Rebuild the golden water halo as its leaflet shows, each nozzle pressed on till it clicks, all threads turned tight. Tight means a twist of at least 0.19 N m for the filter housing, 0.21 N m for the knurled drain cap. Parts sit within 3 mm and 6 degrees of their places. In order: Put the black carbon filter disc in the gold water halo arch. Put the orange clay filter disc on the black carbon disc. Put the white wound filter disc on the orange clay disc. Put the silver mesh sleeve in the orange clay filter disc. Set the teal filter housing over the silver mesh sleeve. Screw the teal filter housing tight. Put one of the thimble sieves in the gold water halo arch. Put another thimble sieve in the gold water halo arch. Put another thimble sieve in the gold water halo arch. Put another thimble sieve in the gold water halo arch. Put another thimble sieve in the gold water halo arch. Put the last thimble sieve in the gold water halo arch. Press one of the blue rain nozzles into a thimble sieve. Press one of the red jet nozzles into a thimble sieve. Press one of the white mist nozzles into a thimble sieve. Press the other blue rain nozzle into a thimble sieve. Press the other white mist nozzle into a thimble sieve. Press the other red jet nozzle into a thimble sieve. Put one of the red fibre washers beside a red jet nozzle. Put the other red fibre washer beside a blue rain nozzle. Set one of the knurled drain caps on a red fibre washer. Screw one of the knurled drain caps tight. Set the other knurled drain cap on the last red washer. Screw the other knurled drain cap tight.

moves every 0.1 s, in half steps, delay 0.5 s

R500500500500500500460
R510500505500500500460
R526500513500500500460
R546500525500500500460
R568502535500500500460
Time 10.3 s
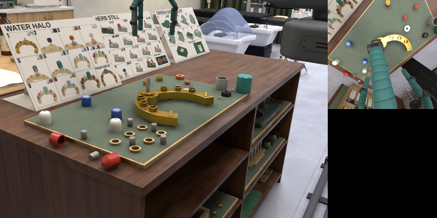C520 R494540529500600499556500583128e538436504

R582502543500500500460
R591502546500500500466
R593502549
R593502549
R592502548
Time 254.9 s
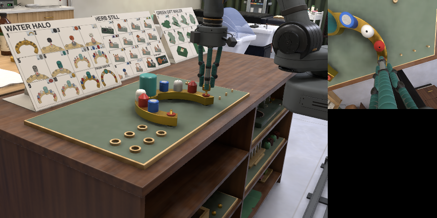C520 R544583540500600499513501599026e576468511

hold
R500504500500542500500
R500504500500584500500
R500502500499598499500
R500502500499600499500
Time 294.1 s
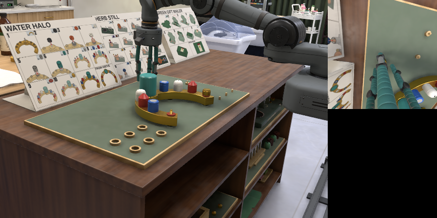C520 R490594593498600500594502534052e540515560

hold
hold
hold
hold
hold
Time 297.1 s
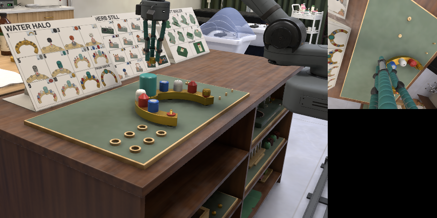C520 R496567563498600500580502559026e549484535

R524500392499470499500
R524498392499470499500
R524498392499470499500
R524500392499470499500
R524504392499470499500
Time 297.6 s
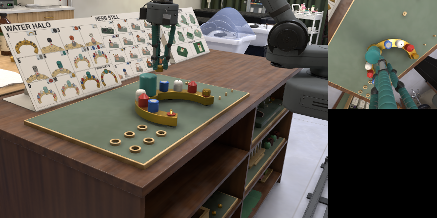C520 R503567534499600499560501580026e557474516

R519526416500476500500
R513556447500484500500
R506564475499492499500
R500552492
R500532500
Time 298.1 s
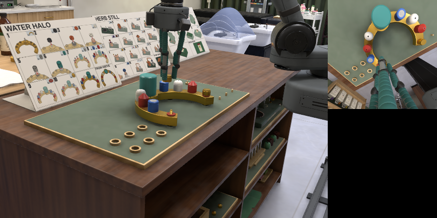C520 R510567504499600499535501594026e565469499

R501518501
R501510501
R499508501
R497506500
hold
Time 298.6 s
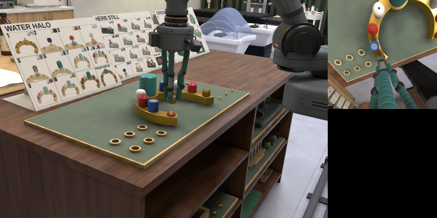C520 R513578490500600499522501598026e562471492

hold
R501506501
R503514503500500497500
R501516501
R499514501500500500500
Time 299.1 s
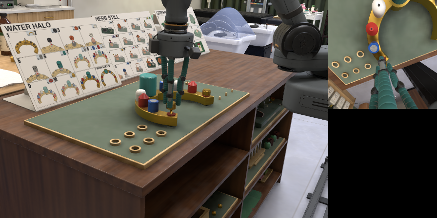C520 R513583491500600499522501598026e560472492

hold
hold
R497504500500540500500
R497504500500582500500
R497504500500596500500
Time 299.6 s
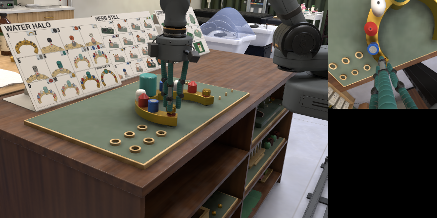C520 R513585491501600499522501598026e558473492

R497504500500596500500
R497504500500598500500
R497504500500598500500
R497504500501598499500
R499504501501598499500
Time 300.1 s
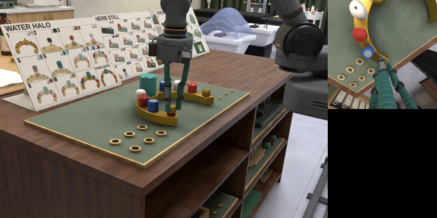C520 R513586491501600499558501582026e558473491

R499504501500596500500e505508487
R499502501500596500500
R500502500500598500500
R499502501500598500500
R499502501501598499500
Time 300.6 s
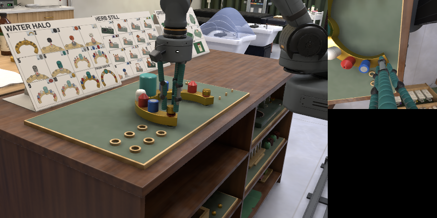C520 R513586491501600499600499504026e558474489

R499502501501596499500
R499502501501596499500
R499502501500590500500
R499502501500556500500
hold
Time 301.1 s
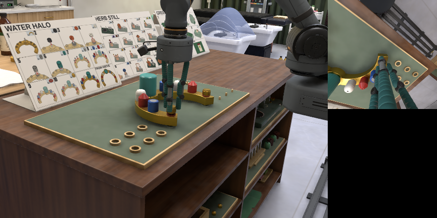C520 R513586491501600499564498423026e560476487

hold
hold
R499502501500500500510
hold
hold
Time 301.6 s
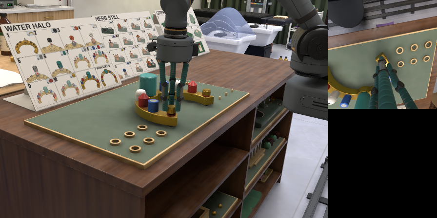C520 R513586491501600499498499400026e560477485

hold
R501500499
hold
R500500500500476500500
R500500500500432500500
R500500500500402500500
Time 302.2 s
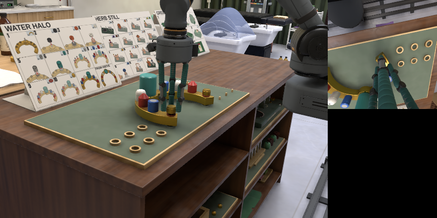C520 R513586491501600499498499400036e560477486

R500500500500394500500
R500500500500394500500
R500502500500394500500
R500500500499394501500
R500500500499394501500
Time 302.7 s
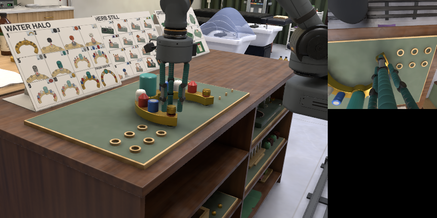C520 R513586491501600499521499402036e560477486

R500500500499394501500
R499500499500392500500
R499500499500392500500
R500500500499394501500e500500506
R501500501499394501500
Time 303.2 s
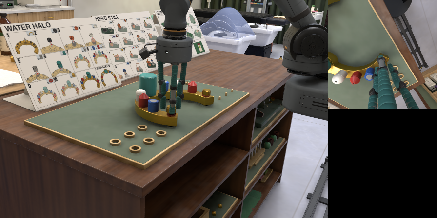C520 R513586491501600499594499467036e559475488

R501500499500394500500
R500500500500394500500
R499500501500394500500
R500500500500394500500
R500500500500394500500
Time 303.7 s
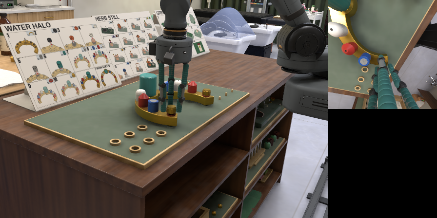C520 R513586491500600499578500563036e558474490

R500500500500394500500
R499500501500394500500
R500500500499394499500
R500500500499394499500
R500500500499394501500
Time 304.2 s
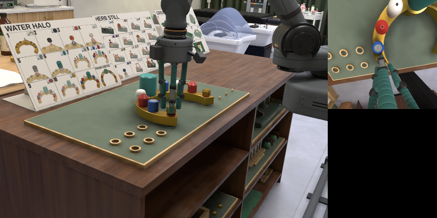C520 R513586491500600499487501599036e558473492

R499500499499392501500
R500500500500392500500
R500500500500394500500e498500504
R500500500499394501500
R500500500499394501500
